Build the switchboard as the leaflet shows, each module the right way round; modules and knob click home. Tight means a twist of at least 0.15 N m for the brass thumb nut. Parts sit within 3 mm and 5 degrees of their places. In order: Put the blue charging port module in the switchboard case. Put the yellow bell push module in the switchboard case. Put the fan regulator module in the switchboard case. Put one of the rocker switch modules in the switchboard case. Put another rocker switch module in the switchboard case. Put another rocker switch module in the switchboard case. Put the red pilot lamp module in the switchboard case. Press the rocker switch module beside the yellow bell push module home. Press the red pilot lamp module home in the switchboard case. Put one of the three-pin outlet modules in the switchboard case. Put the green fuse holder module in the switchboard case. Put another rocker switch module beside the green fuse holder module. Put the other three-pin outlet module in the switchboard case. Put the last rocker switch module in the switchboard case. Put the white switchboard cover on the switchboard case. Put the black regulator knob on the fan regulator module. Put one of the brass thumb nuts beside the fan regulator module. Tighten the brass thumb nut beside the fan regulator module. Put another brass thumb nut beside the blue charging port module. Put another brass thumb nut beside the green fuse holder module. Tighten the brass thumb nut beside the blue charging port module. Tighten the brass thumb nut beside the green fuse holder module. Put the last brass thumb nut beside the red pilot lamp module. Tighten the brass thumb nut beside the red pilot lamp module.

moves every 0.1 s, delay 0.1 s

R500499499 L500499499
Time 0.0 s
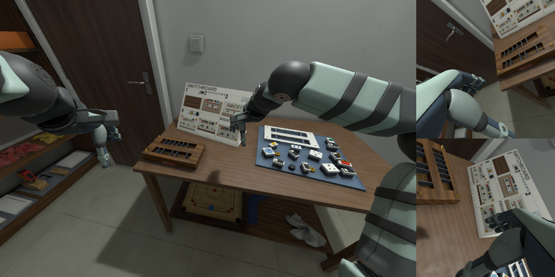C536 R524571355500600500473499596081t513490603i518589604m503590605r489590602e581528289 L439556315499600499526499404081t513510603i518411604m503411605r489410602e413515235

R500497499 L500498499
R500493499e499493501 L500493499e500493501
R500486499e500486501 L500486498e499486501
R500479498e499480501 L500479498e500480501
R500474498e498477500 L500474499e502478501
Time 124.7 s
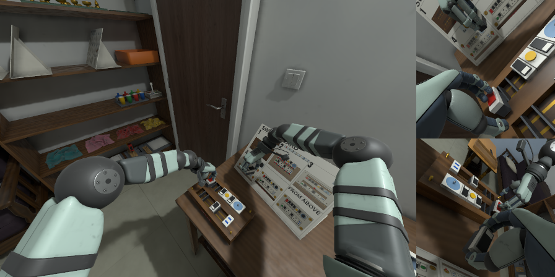C536 R547628364500600500404500474038t514514604i520565605m506565605r492537547e582553307 L497634353498600498424497435040t512494605i520436606m505445602r492466555e447548285

L498487496i500492500m500484504
L500496498i500493500m500484503
Li500495499
Lm500496500
R491499495501497500500 L499491499
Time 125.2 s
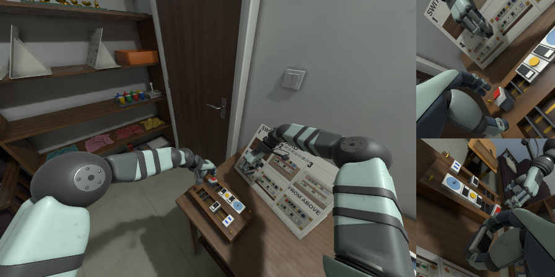C536 R547628364500600500404500474038t512514604i520565605m505565605r492537547e581553307 L497631353499600500424499435053t512494605i520428605m505428606r492466555e445546284

R478499488503492499500 L499476498
R462498481505486499500 L499459498
R449498476508481499500e486491503 L499446498
R441500472509478500500 L499438498
R440502471509478501500 L499437499
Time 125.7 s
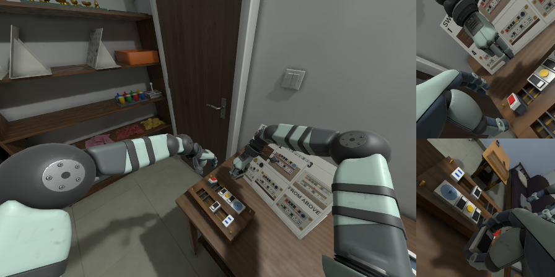C536 R527628355500599510414505449038t512514604i520565605m505565605r492537547e576549308 L497609353499600500424500435054t512494605i520427605m505428606r492466555e445536278

R449508476507481501500 L499437499
R465518483505487501500 L499437499
R481519490503493501500 L500443498
R493511495 L501452498
R498502498500499500500 L500467498
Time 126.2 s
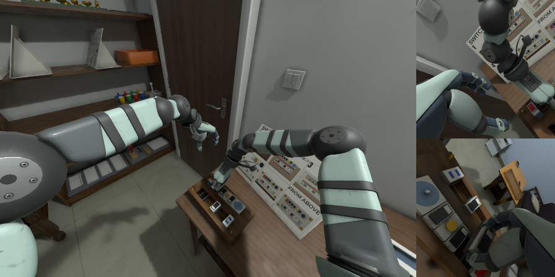C536 R511635348496598518426509433038t512514604i520565605m505565605r492537547e569549311 L497579353499600500424499435054t512494605i520427605m505428606r492466555e447528271

L499484498
R499499499500500500500 L499496498500500499500
hold
L499501499
hold
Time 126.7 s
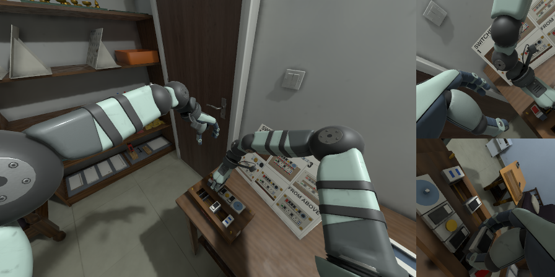C536 R511635348495598518426509433038t512514604i520565605m505565605r492537547e568549311 L497575353500600500424500435054t512494605i520427605m505428606r492466555e447527271

hold
Rt502514498 L499500498
hold
R500499499
hold
hold
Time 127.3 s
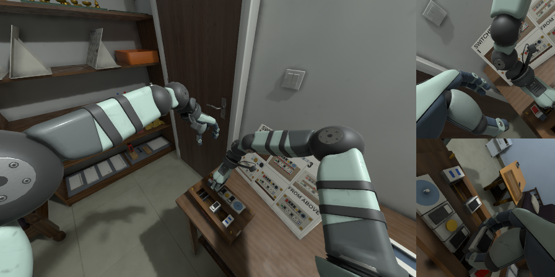C536 R511635348495598518426509433038t513514604i520565605m505564605r492537547e569549311 L497576353500600500424500435054t512494605i520427605m505428606r492466555e447527271

R499500500502501498500
R498501502504502497500
R497503502503502497500
R498504500502501498500
R499507499
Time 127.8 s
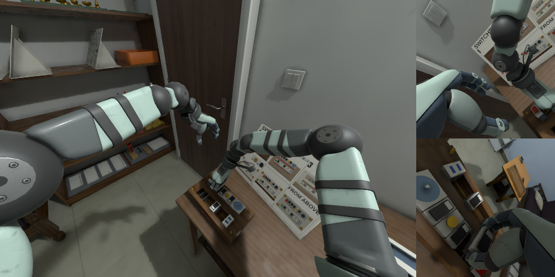C536 R511636349500598522425514435038t513514604i520565605m505564605r492537547e567548311 L497576353500600500424500435054t512494605i520427605m505428606r492466555e447527271

R500509499
R500510500
R499507500
R499505499
R499502498
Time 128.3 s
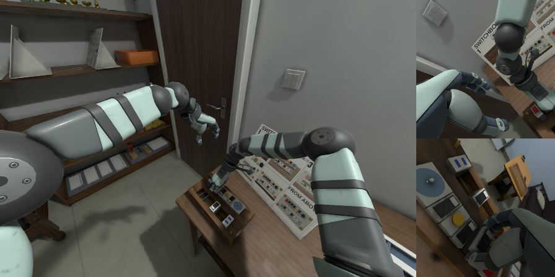C536 R510641349500598522425514435038t513514604i520565605m505564605r492537547e566550313 L497576353500600500424500435054t512494605i520427605m505428606r492466555e447527271

R500500498499500499500t500514497m500493498
R501500498498500498500
R499500499495500496500
R497500500493500494500
R495501500494500494500
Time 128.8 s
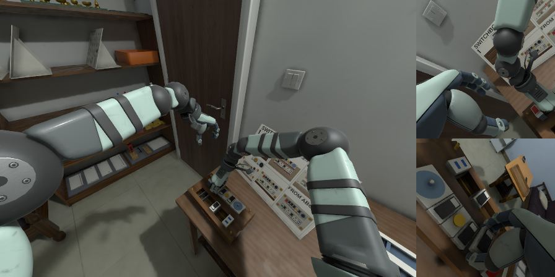C536 R510641349505599515426514434038t513514604i520565605m505564605r492537547e561551314 L497576353500600500424500435054t512494605i520427605m505428606r492466555e447527271

R495501499496500496500
R498501499498500498500
R500502499498500500500
R501503500496500504500
R502504501495500507500
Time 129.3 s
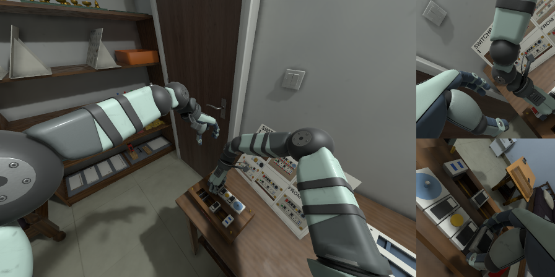C536 R510642349507599509426511433038t513514604i520565605m505564605r492537547e558553316 L497576353500600500424500435054t512494605i520427605m505428606r492466555e447527271

R502504502495500506500
R502504501497500504500
hold
hold
R500502500500500500500 L499500499
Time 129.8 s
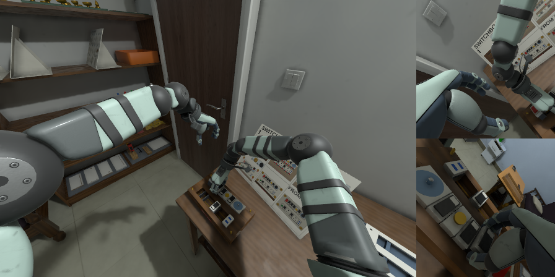C536 R510644350500600504426502433037t513515604i520565605m505564605r492537547e561557317 L497576353500600500424500435054t512494605i520427605m505428606r492466555e447527271

hold
R500501500
R500500500
R500499500t500509499i500495500m500494499
Rt500503500i500498500m500498500
Rt500499500i500501500m500501500
hold
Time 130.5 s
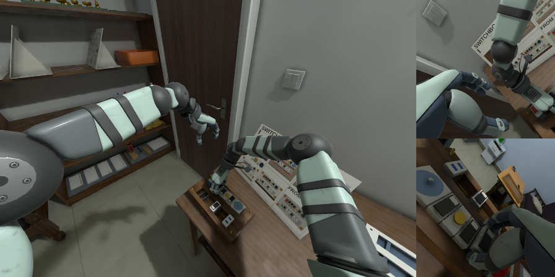C536 R510643350500600503426502433038t513515604i520566605m505565605r492537547e561557317 L497576353500600500424500435054t512494605i520427605m505428606r492466555e447527271

Rt500499500
Rt500499500i500501500m500501500
Rt500497500i500503500m500503500
R499499498t500493500i500507500m500507500r500499502
Ri500506500r500498505
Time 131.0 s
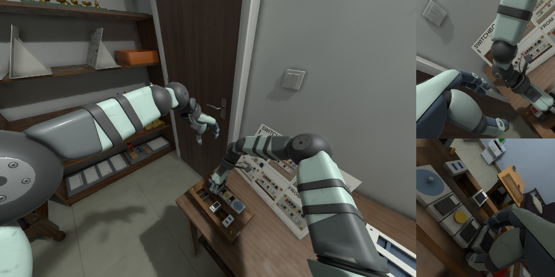C536 R510644350500600504426502433043t513512604i520569605m505568605r492537547e561557316 L497576353500600500424500435054t512494605i520427605m505428606r492466555e447527271

Rt500495501i500503500m500504500r500498505
Rm500501500r500498506
Rr500499504
hold
R500497499
